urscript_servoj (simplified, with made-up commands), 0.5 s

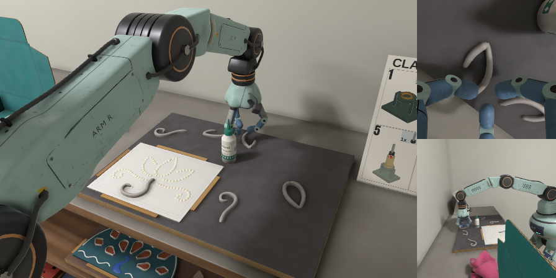R joints 16 60 43 3 68 -107, 639 -185 42, 0 0 -100, -1 100 0, 22, tips 0 -19 132, 16 9 133, -17 10 133. Torso joints 244. Base. Camera -212 -310 575, 81 21 -54, 23 -97 -4
servoj([0.2727, 1.0452, 0.7519, 0.0454, 1.1923, -1.8626])
rq_move(215)
set_thumb([0.000, -0.019, 0.132])
set_index([0.016, 0.009, 0.133])
set_middle([-0.017, 0.010, 0.133])
set_torso([0.244])
set_base([0.000, 0.000, 0.0000])

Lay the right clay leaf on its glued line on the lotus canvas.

servoj([0.2702, 1.0906, 0.7324, 0.0454, 1.1664, -1.8525])
rq_move(214)
set_index([0.017, 0.010, 0.133])
